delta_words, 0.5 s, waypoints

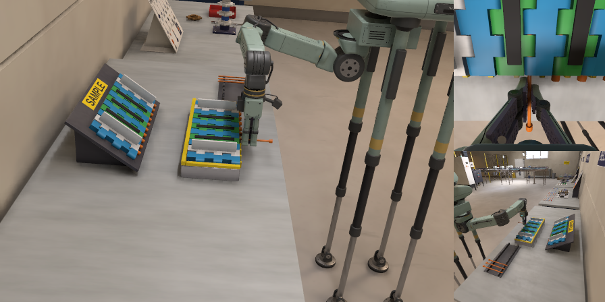R 122 721 1445, 0 100 0, 1 0 100, 4. Base. Camera 769, 3 47 88, 100 -7 0

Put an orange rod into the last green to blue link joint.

R right 0 open 14 B500500500
